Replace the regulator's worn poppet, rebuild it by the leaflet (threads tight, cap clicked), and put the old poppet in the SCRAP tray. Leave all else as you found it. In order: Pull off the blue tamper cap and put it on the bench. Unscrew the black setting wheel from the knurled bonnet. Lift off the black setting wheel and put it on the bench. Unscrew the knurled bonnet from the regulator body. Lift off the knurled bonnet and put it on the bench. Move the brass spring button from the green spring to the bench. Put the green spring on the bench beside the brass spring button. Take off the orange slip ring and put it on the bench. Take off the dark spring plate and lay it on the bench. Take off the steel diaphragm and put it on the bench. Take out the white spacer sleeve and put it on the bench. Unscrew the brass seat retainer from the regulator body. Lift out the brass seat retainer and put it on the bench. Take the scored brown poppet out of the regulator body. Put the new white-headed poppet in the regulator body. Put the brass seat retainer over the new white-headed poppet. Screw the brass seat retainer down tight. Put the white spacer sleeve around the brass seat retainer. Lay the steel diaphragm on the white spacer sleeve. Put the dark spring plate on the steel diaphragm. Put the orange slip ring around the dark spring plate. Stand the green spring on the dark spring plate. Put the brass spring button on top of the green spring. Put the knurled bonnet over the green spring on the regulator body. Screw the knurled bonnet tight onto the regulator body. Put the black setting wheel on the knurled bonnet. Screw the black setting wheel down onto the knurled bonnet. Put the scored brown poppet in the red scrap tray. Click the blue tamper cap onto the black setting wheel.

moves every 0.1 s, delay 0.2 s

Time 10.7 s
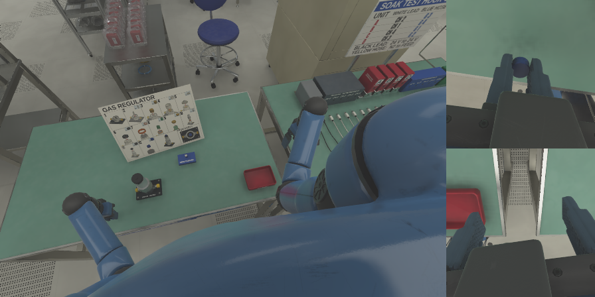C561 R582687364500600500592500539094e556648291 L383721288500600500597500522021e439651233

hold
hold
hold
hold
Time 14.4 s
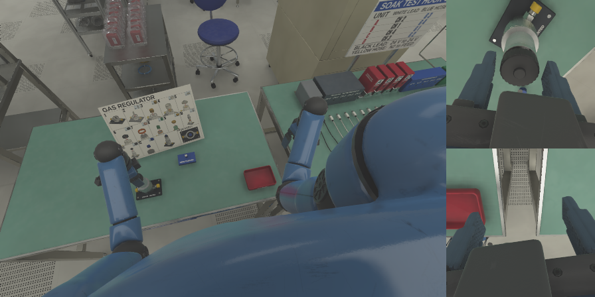C561 R582687364500600500592500539094e556648291 L412692321500600499557500418057e439648248

hold
hold
hold
hold
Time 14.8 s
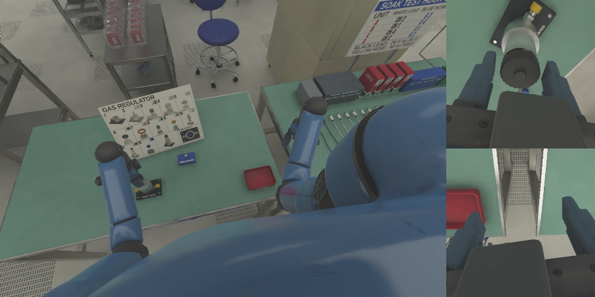C561 R582687364500600500592500539094e556648291 L412692321500600500556500417057e439648248

L500500500500499500460
L500500500500500500460
L500499500500500500460
hold
L500500500500500500460
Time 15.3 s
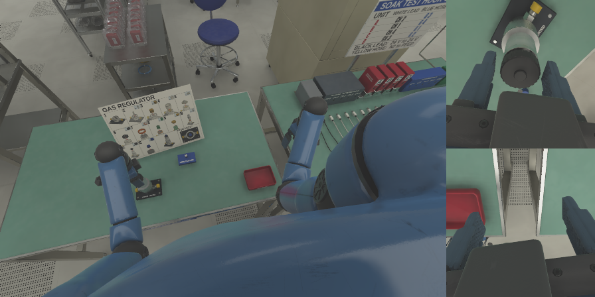C561 R582687364500600500592500539094e555648291 L412692321500600499557500418054e439648248

L500500500500500500460
L500500500500500500490
L500500500500500500490
L500500500500489500490
L500500500500468500500
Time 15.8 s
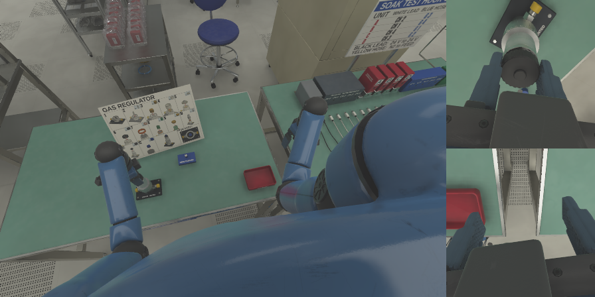C561 R582687364500600500592500539094e555648291 L412692322500600499557500418042e439648248

L500500500500453500500
L500500500500450500500
L500500500500450501500
L500500500500449501500
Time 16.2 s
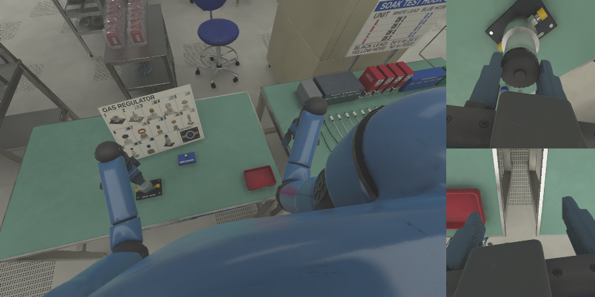C561 R582687364500600500592500539094e556648291 L412692322500600500590500456042e439648248

L500500500500449501500
L500500500500450501500
L500500500500450501500
L500500500500450501500
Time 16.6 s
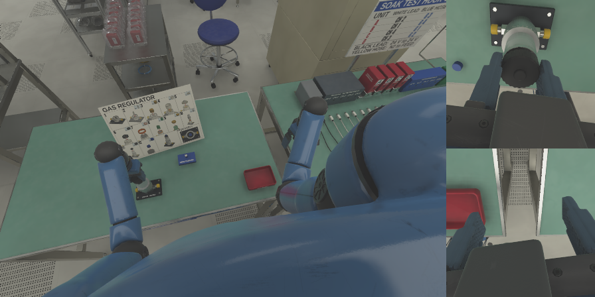C561 R582687364500600500592500539094e556648291 L412692322500600500595500531042e439648248

L501500500500450501500
L501499500500449501500
L501499500500450500500
L501499500500450500500
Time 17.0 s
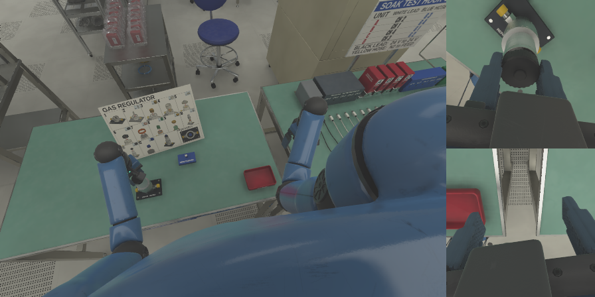C561 R582687364500600500592500539094e556648291 L412692322500600500547500589042e439648248

L501499500499449501500
L501499500499450500500
L501499500500450500500
L501499500500449500500
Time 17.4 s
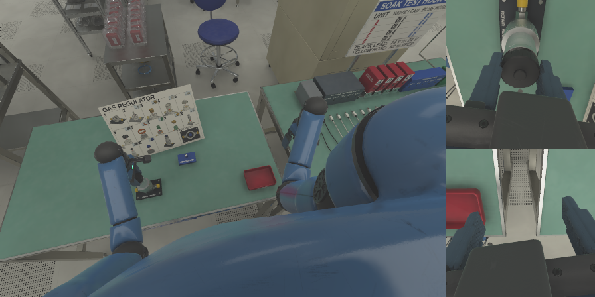C561 R582687364500600500592500539094e556648291 L412692322500600500472500596042e439648248

L501499500499449500500
L501499500500450500500
L501499500500450500500
L501499501500449500500
